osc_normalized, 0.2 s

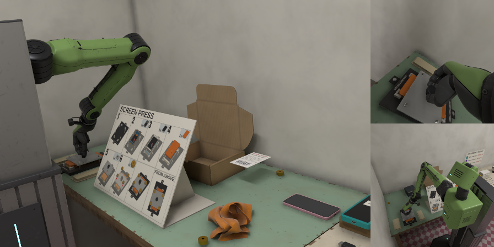R 364 -340 59, 3 2 -100, 100 7 3, 19, tips 15 30 124, 25 63 125, 5 64 126, -10 43 56. Base. Camera -1120 67 528, 82 -50 -26, -54 -83 -10

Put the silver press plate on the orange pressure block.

[0.001, 0.002, -0.005, 0.000, 0.000, 0.000, 0.92, -0.006, -0.068, 0.031, 0.001, 0.033, 0.011, 0.000, 0.042, 0.017, 0.000, 0.000, 0.000, 0.000, 0.000, 0.000]
